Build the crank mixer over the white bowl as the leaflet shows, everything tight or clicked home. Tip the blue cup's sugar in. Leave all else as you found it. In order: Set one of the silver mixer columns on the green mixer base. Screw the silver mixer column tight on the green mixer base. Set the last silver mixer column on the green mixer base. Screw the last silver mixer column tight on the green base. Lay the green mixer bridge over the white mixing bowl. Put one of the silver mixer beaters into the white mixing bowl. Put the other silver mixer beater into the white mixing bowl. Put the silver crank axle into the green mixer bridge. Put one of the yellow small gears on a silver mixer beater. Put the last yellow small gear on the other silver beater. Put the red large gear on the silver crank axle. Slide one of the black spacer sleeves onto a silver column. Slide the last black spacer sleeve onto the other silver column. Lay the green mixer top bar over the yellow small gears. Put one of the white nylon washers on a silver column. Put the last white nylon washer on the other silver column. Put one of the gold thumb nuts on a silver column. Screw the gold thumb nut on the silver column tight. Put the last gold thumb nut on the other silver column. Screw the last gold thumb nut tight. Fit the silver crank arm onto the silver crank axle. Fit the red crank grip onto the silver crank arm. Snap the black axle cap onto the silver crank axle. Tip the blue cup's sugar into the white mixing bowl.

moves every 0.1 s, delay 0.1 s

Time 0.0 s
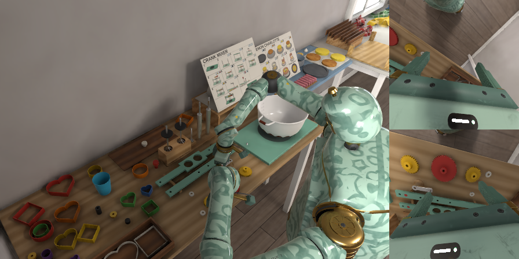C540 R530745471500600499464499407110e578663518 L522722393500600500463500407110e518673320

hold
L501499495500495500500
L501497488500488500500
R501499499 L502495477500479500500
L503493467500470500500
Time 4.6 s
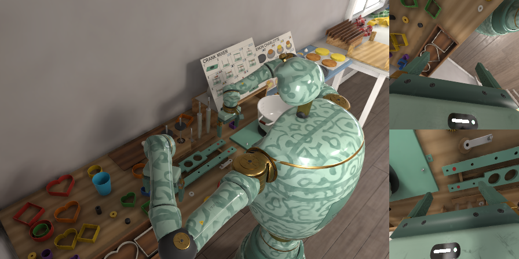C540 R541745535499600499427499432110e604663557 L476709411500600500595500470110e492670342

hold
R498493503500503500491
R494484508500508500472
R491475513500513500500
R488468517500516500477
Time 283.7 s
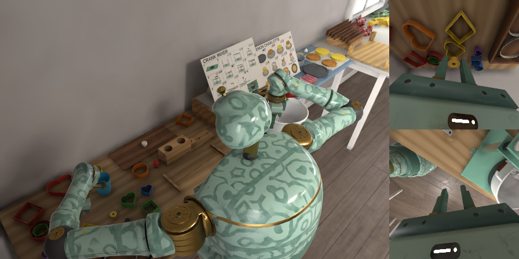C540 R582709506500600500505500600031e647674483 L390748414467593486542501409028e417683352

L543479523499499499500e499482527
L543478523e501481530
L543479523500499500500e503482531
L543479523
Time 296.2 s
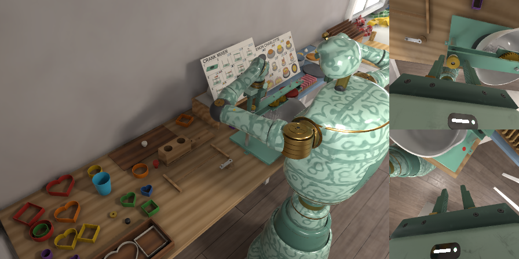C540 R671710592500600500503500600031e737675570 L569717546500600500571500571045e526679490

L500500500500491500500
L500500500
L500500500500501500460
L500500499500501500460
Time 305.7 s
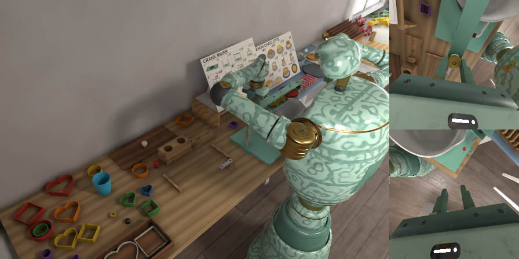C540 R671709592500600500503500600031e737675570 L569717546500600499577500436029e526658488

L502500501500552500500
L502500501500552500500
L502500501500552499500
L502500501500551499500
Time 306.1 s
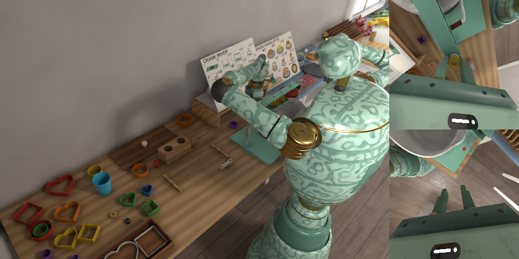C540 R671709592500600500503500600031e737675570 L569717546500600500498500400029e527654488

L502500500500551500500
L502500500500551500500
L502500500500551500500
L502500500500551500500
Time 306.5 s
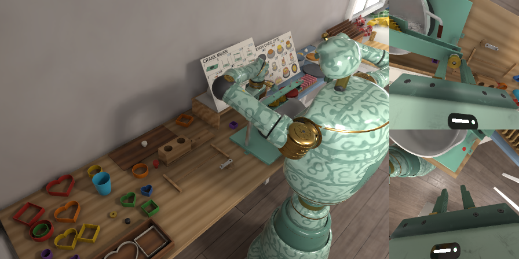C540 R671709592500600500503500600031e737675570 L569717546500600500428500431029e528651488

L502500500499552500500e502499502
L502499499499548500500
L501499499500529500500
L501499499500510500500
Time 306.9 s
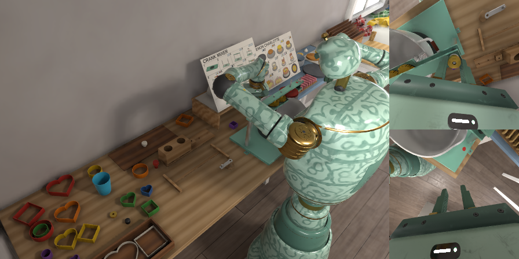C540 R671709592500600500503500600031e737675570 L569717546500600500400500490029e528650488

hold
hold
L501499499500500500515
hold
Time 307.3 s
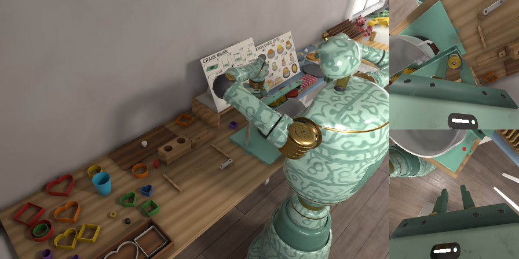C540 R671709592500600500503500600031e737675570 L569717546500600500400500499029e528650488

hold
L500500500
L500500500500496500500
L500500500500478500500
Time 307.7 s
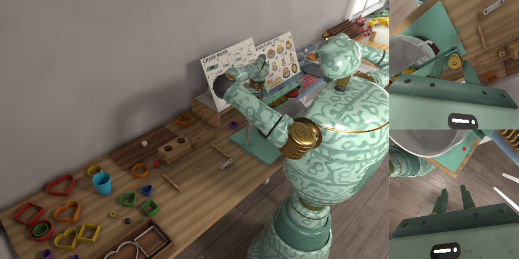C540 R671709592500600500503500600031e737675570 L569717546500600500400500499044e528650488

L500501500500458500500
L500501499500450500500
L500500499500449500500
L500499500500448500500
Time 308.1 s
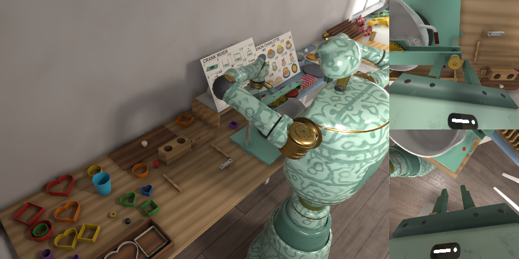C540 R671709592500600500503500600031e737675570 L569717546500600500419500441044e528651488

L500499500500449500500
L500500500500449500500
L500500499500449500500
L500500499501448500500
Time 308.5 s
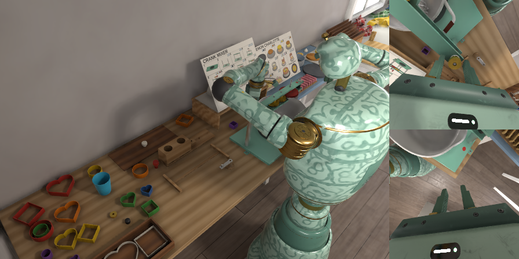C540 R671709592500600500503500600031e737675570 L569717546500600499486499401044e527653488

L500500500501449500500
L500500500500449500500e498510501
L501499500500449500500
L500500499500449500500
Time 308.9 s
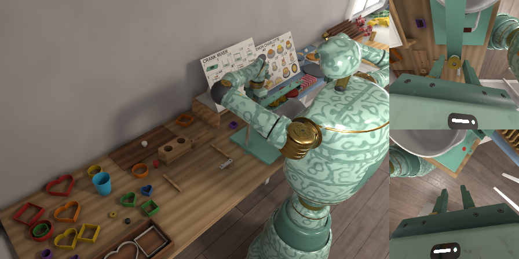C540 R671709592500600500503500600031e737675570 L569717546500600500560500420044e526657488

L500500499500449501500
L500500499500448500500
L501499500500448500500
L500500500500449500500e500512503
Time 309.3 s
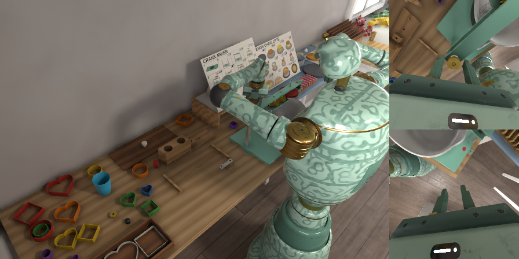C540 R671709592500600500503500600031e737675570 L569717546500600500597500477044e525660488

L500500500500449500500
L500500499500449500500
L500500499500449501500
L500500500500449501500
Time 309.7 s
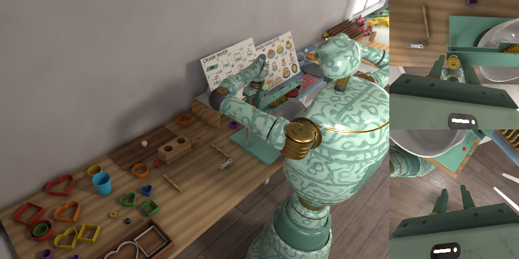C540 R671709592500600500503500600031e737675570 L569717546500600500579500561044e525665489

L501499500500449500500
L501499500500449500500
L500500499500449500500e501515502
L500500499500449500500
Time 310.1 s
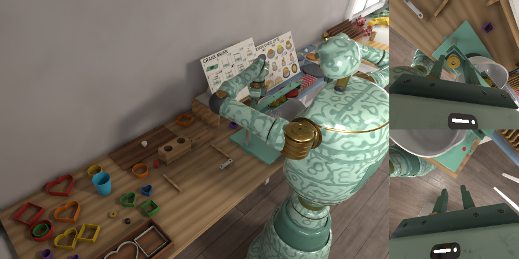C540 R671709592500600500503500600031e737675570 L569717546500600500512500599044e525669489

L500500499500449500500
L500500500500449500500
L500500500500449500500
L500500500500449500500
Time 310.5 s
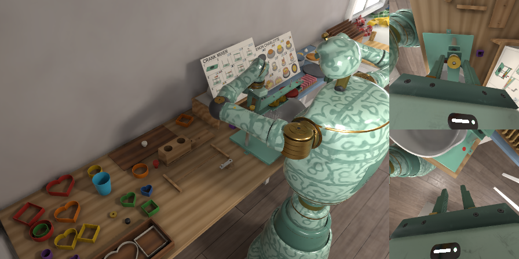C540 R671709592500600500503500600031e737675570 L569717546500600500446500584044e525676490

L501500500500452500460
L500500499500471500460
L500499499500491500471
hold
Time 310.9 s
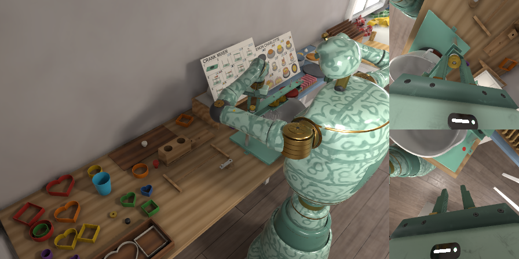C540 R671710592500600500503500600031e737675570 L569717546500600500406500535027e526680490

L500499499500504500500
L501500499500522500500
L500500499500541500500
L500500499500550500500e498489498
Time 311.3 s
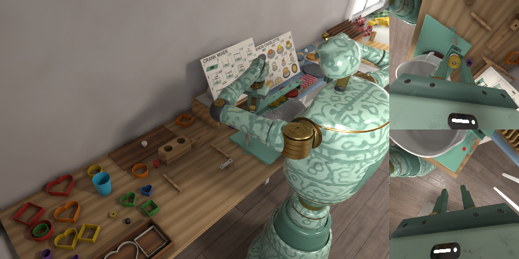C540 R671709592500600500503500600031e737675570 L569717546500600500416500555027e526679490

L500499499500551500500
L500499499500552500500
L500499500500551501500
L499499500500551501500
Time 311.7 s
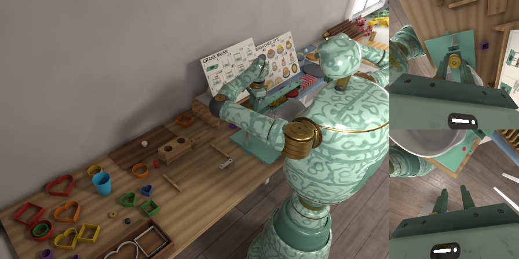C540 R671709592500600500503500600031e737675570 L569717546501600500470500595027e525674490

L499499500500551500500
L499499501500551500500e499490498
L499499501500552500500
L499499501500551500500
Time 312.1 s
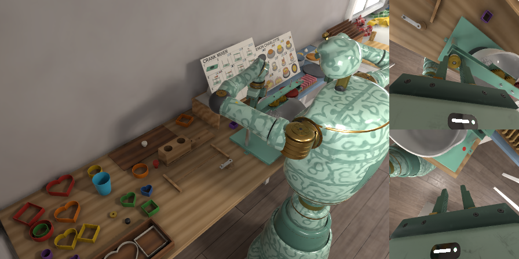C540 R671709592500600500503500600031e737675570 L569717546500600500547500588027e525668489

L500499502501551500500
L500499502501552500500
L500499502501552500500
L501499502500551500500
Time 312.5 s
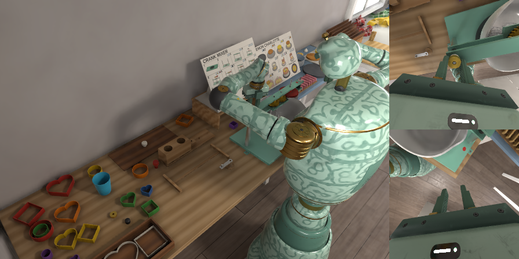C540 R671709592500600500503500600031e737675570 L569718545500600499598500519027e525663488

L501499503500551500500
L501499503501551499500e501495500
L502499502501552499500
L502499502500552499500
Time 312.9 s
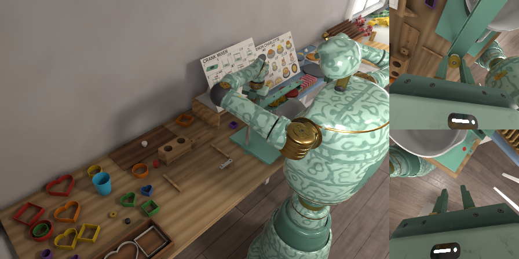C540 R671709592500600500503500600031e737675570 L569718546500600499583500444027e526659488

L502499502500551499500
L503499502500552499500
L503499501500552499500
L503499501500552499500
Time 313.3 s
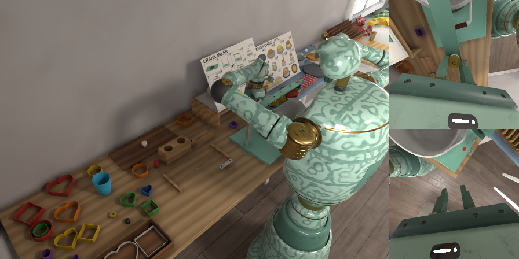C540 R671709592500600500503500600031e737675570 L568718546500600500519500402027e526655488

L503499501500551499500
L503499500500552499500
L503499500500552500500
L503499500500551500500e502497501
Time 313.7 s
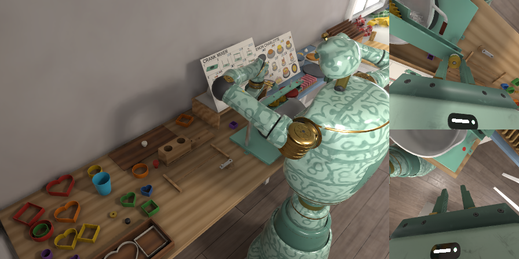C540 R671709592500600500503500600031e737675570 L569718546500600500443500418027e527652488

L503499499500552500500
L502499499500552500500
L502499499499547500500
L502499499499529500500
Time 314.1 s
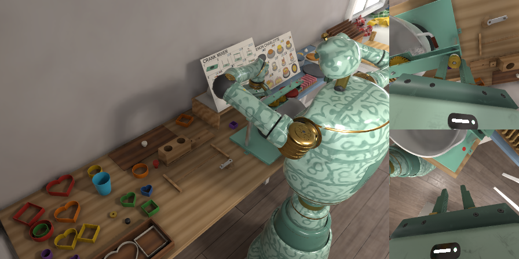C540 R671709592500600500503500600031e737675570 L569718546500600500404500473027e528650488

L501499499500510500500
hold
hold
L501499498500500500517
hold
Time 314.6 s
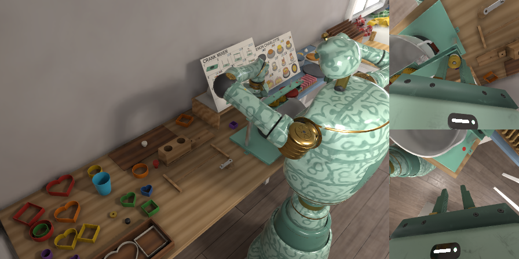C540 R671710592500600500503500600031e737675570 L569718546500600500400500499027e529649488

hold
L500499500
L500500500500488500500
L500500500500467500500
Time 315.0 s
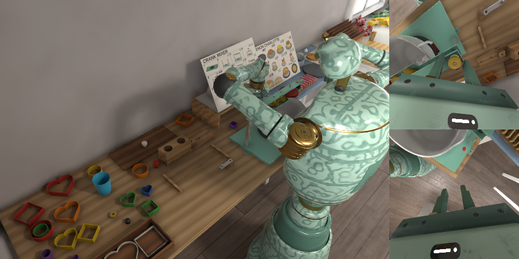C540 R671709592500600500503500600031e737675570 L569717546500600500400500499044e528649488

L500500500500453500500
L500500500500449500500
L500500499500449500500
L500500499500448500500e496510500
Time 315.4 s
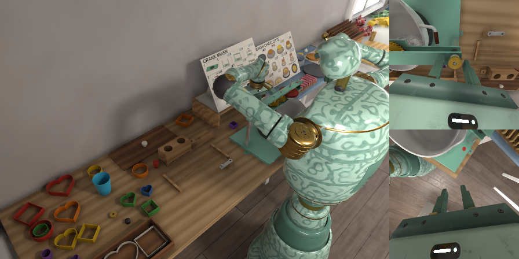C540 R671709592500600500503500600031e737675570 L569718546500600500414500449044e528651488

L500500500500448500500
L500500500501449500500
L501500500501449500500
L501500499500449500500
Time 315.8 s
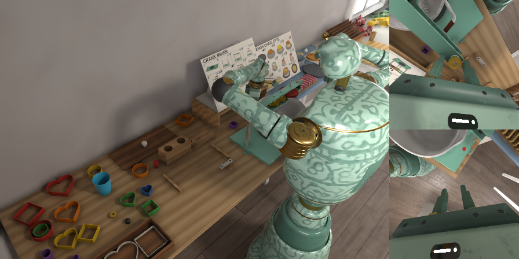C540 R671709592500600500503500600031e737675570 L569718546500600500486500401044e527654488

L500499499500449500500
L500499500500449500500
L500500500500449500500
L500500500500449500500
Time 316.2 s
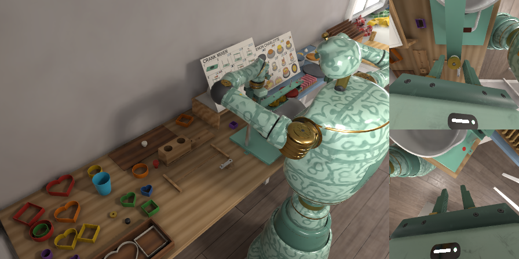C540 R671709592500600500503500600031e737675570 L569718546500600500560500420044e526657488

L500500500500448501500
L500500499500449500500
L501499499500449500500
L500500499500449500500e498512500
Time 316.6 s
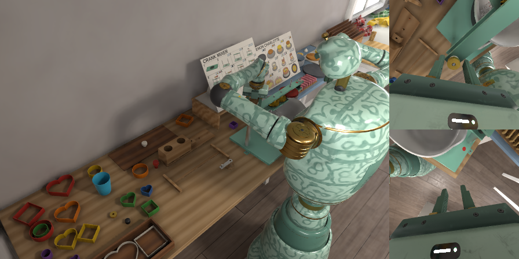C540 R671709592500600500503500600031e737675570 L569718546500600500597500477044e525660488

L500500500500448501500
L500500500500449501500
L501500500500449500500
L501500499500449500500
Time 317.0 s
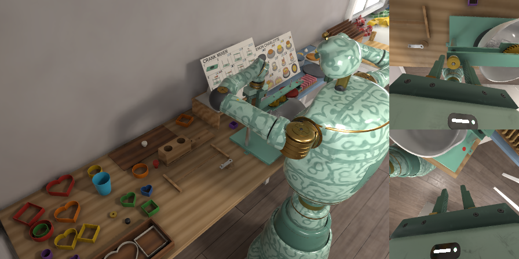C540 R671709592500600500503500600031e737674570 L569718546500600500579500561044e525665489

L500499499500449500500
L500499500500449500500
L500500500500449500500e500515501
L500500499500448500500
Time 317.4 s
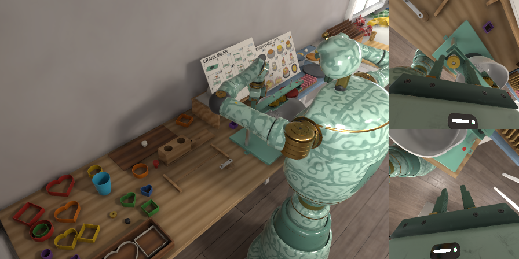C540 R671709592500600500503500600031e737674570 L569718546500600500513500599044e525670489

L500500499500449501500
L500500500500449501500
L501500500500449500500
L500500500500449500500
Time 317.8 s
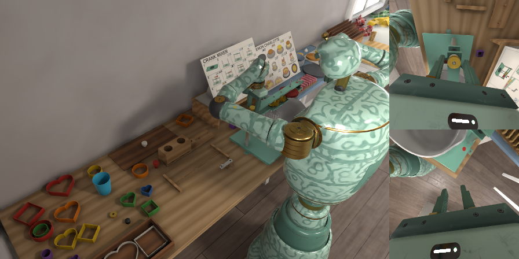C540 R671709592500600500503500600031e737675570 L569718546500600500438500578044e525676490

L500500499500461500460
L500500499500482500460
L500499500500496500460
L501499500500500500490
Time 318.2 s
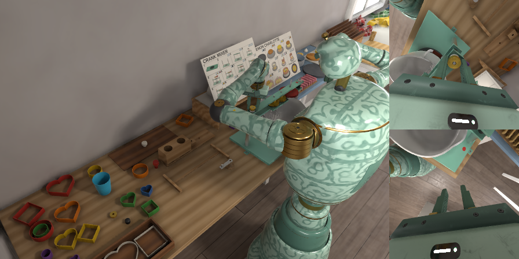C540 R671709592500600500503500600031e737675570 L569718546500600500406500534029e526680490

L501499499500512500490
L501499499500533500490
L501499500500547500500e498491499
L500499500500551500500
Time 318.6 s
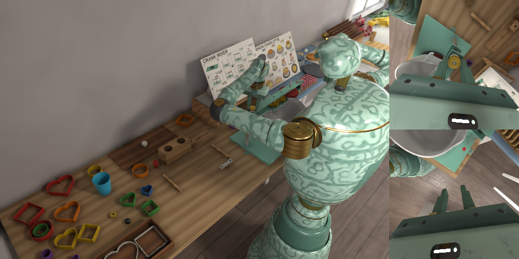C540 R671709592500600500503500600031e737675570 L569718546500600500411500547029e526678490

L500499500500552500500
L500499500500551500500
L500499500500551500500
L500499500500551500500
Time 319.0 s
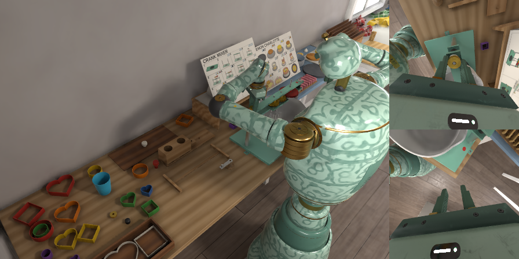C540 R671709592500600500503500600031e737675570 L569718546500600500480500598029e525673489

L500499500500551501500
L500499501500551501500
L500499501500551500500
L500499501500552500500e502491501
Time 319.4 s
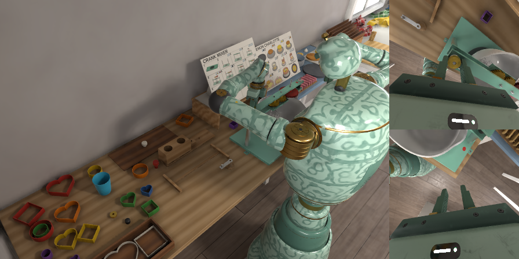C540 R671709592500600500503500600031e737675570 L569718546500600500547500589029e525667489

L500499501500552500500
L500499502500551500500
L501499502500551500500
L501499502501551500500
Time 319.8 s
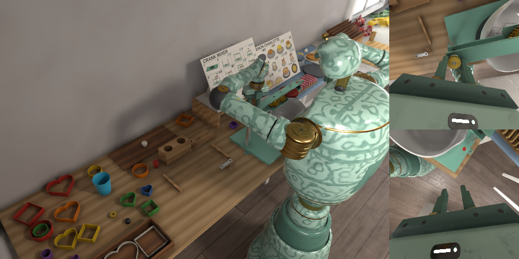C540 R671709592500600500503500600031e737675570 L569718546500600499598500519029e525662489

L501499502501551500500
L501499502501552500500
L502499502501552500500
L502499502500552499500
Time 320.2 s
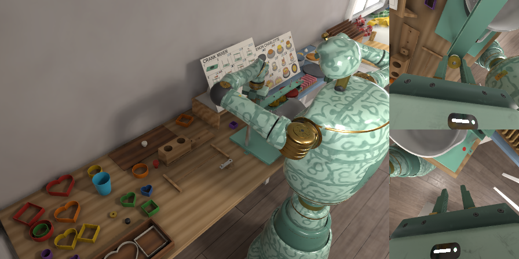C540 R671709592500600500503500600031e737675570 L569718546500600499583500444029e526658488

L502499501500551499500e501496500
L502499501500551500500
L502499501500552499500
L502499501500552499500
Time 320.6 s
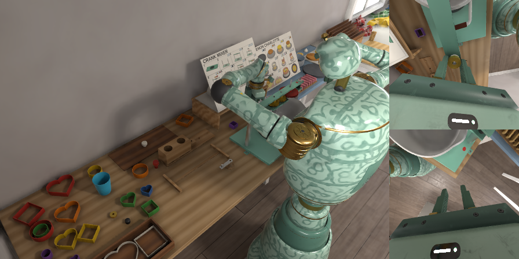C540 R671709592500600500503500600031e737675570 L569718546500600500518500402029e527655488

L502499500500551500500
L502499500500551500500
L502499500500552500500
L502498500500551500500
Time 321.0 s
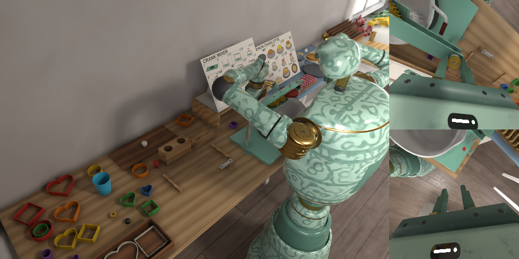C540 R671709592500600500503500600031e737675570 L569718546500600500452500413029e528652488

L502498500500552500500
L502498499500551500500
L502498499500540500500
L501498499499519500500
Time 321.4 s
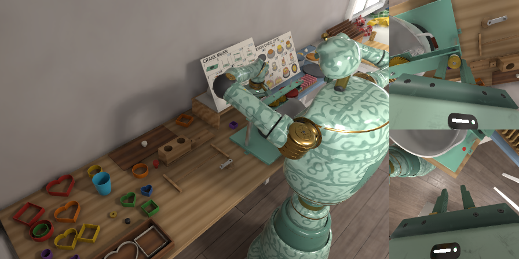C540 R671709592500600500503500600031e737675570 L569718546500600500404500473029e528649488

hold
L501498499500500500500
hold
hold
L501498499500500500515
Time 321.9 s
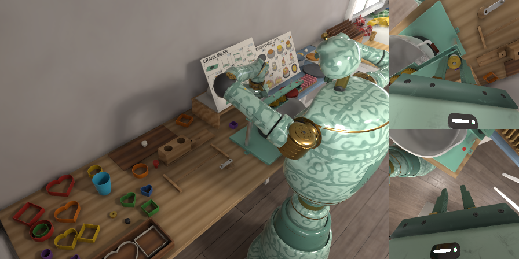C540 R671709592500600500503500600031e737675570 L569718546500600500400500499029e529649488

hold
hold
hold
L500501500500488500500
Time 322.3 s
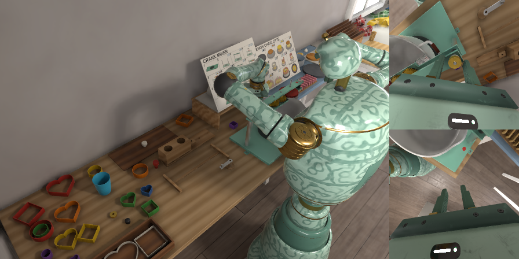C540 R671709592500600500503500600031e737675570 L569718546500600500400500499044e529648488

L500501500500467500500e497507500
L500501500500453500500
L500500500500449500500
L500500499500449500500
